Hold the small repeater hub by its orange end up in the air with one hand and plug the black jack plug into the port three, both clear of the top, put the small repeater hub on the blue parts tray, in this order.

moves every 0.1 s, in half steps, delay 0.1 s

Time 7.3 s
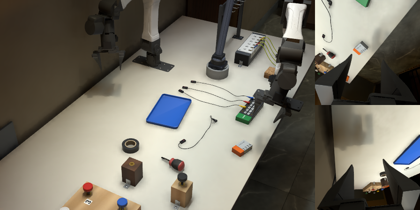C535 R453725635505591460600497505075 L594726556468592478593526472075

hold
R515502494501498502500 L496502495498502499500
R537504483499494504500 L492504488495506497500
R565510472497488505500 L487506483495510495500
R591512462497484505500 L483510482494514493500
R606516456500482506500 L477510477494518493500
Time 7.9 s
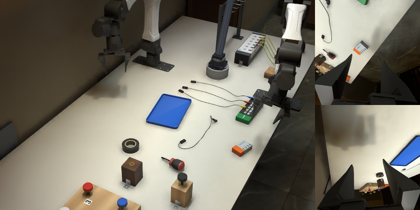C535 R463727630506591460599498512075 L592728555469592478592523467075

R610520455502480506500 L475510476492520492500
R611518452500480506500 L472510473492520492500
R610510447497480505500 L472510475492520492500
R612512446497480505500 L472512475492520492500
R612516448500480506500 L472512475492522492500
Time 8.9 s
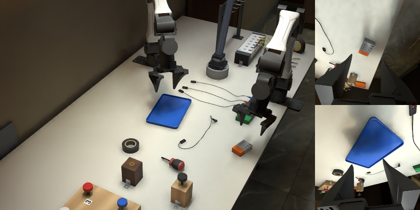C535 R514733607512591461589507544075 L581734547473594479579508439075

R612516456502480506500 L473512476492520492500
R612518456502478508500 L473512476492518494500
R610520457502480508500 L475510478492516494500
R605520458502480508500 L480510481495514495500
R597518460500480506500 L483508482495514495500
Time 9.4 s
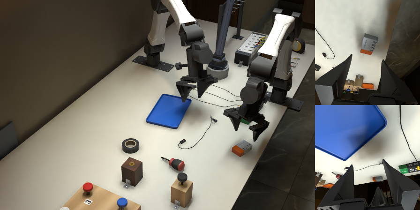C535 R540736596514592463580511559075 L576737543475594478570502429075

R579516470500482506500 L485506483495510497500
R560512477502486506500 L486504485495508497500
R536510488502490506500
R517508495
hold
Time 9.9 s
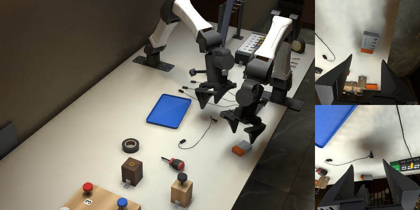C535 R552737591516592464574513566075 L575738542476594478567500426075

hold
R504510499502498501460 L494504493498502499483
R512526497502500499460 L495518495499500498500
R520542497503500497460 L495534497501498498500
R521550492503502495471 L493544498
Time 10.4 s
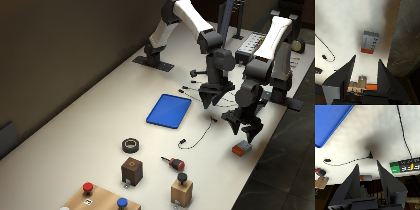C535 R553740590517592464574512566031 L574739541476594478568500426058

R519552495 L494546500503500497500
R519548493503500497500 L492542500
R519542493501500498500 L494538500
R515530496 L496528501
hold
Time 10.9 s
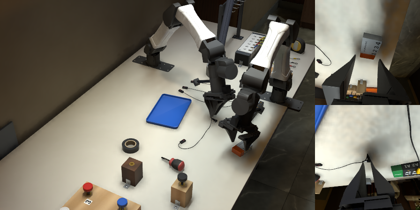C535 R556746587519591463575511565017 L572746540476595478567500426058

L501514504
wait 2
R503524503504500501500 L499520502
R502536506506500500500 L499528502
R501538504 L498534501
R501536504504500501500 L498534501
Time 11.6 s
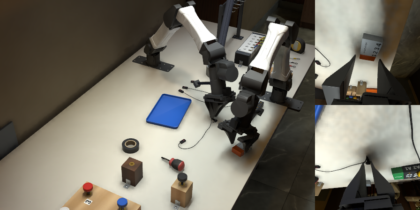C535 R556749587518592465575510565017 L572748540476595478567500426058

R499538504507500502500 L496532499
R493542506 L496530501
R494544508509500502500 L499524502
R494546510509500504500
hold
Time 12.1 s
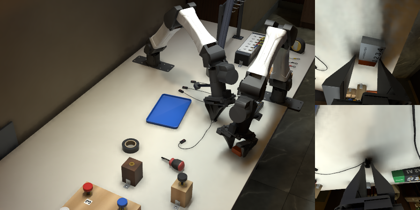C535 R556751587519592465575510565017 L571752539476595478567500426058

R493546510509500504493
hold
hold
hold
R493546510509500504490 L502514506503500497460
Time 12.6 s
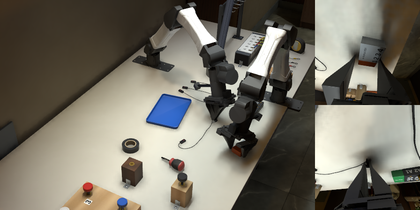C535 R556751587519592465575510565010 L571752539476595478567500426058

L502514506503500497460
L502512506501500498460
L502512506503500497490
L502514506503500497490
L502514506504500499490
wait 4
R495504504504502501500 L499474502500500500500
R499466498499502498500 L494440502501498502500
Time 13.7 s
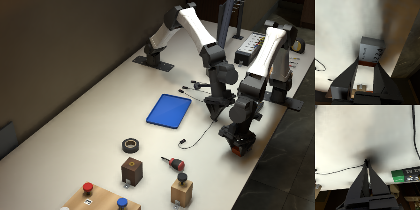C535 R557751587519592465575509565006 L571752539476595478567500426039

R502446499493502498500 L484424511509488504500
R504436499483500499500 L470426519517480510500
R503426497472500497500 L459436526522474513500
R506424498463498496500 L457448531525472514500
R508434498461496494500 L458462535528470511500
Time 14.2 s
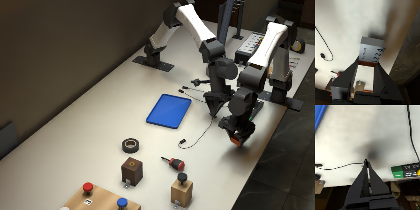C535 R556743588518589458576515564006 L567739544475596487576512436039

R506450498463496496500 L461474538530470510500
R502462501466498497500 L461476538532468510500
R501466504466500499500 L461474538530468510500
R499464504466500499500 L460470534530468510500
R501462502464500498500 L460468536530470512500
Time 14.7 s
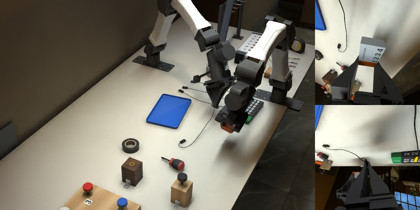C535 R557734587521574436576530558006 L560733552469595502588529462039

R501460502463500496500 L458460535528470513500
R502460501463500496500 L460456536527470513500
R502460501464500498500 L461460540528470513500
R501462502464500498500 L464464543530470512500
R499464502464500498500 L462460542528468513500
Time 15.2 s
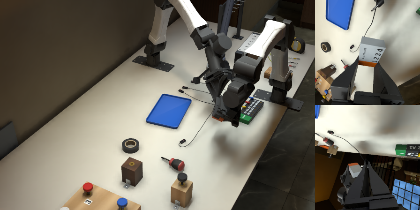C535 R557727587522554419577542548006 L552726560460590514591542493039

R497464503464500498500 L461458538527468515500
R497462503466500497500 L460456536525470516500
R497462503466500497500 L463458537527470515500
R495464504470500498500 L465462539527472513500
R492466502475500499500 L468466536522476513500
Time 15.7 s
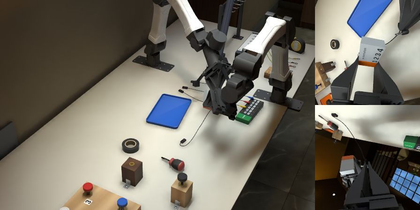C535 R556722587523531408578552536006 L544719567448583521584547526039

R487470497481500497500 L475470528517482510500
R484472494485500498500 L481474522513488509500
R483474492
R480472489496500499500
R483476490 L496486507502500506500
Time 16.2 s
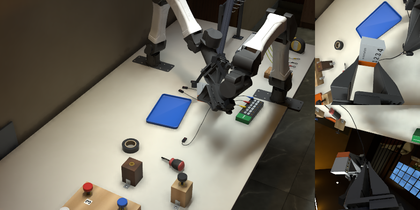C535 R554718586523521405578555531006 L540716571442578523579546540039

R488482495
hold
hold
R498490492494506502500
R499492488493512504500
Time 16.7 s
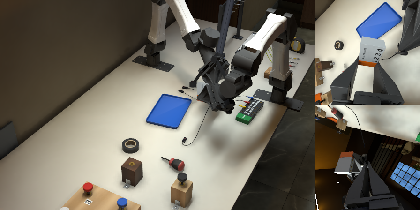C535 R552717586522521405578555530006 L540716571442578523579546541039

R495492483491516505500
R496490485493512504500
R493482490494508502500
R491472490
R492472492496500499500
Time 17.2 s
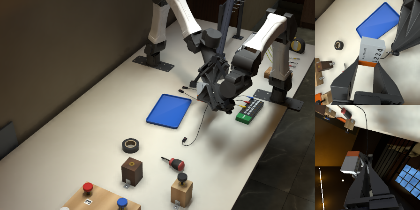C535 R550715583513518402579557521006 L540716571442578523579546541039

R490476493
hold
hold
R495478497
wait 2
R490484501494500500500
R486490502491500498500
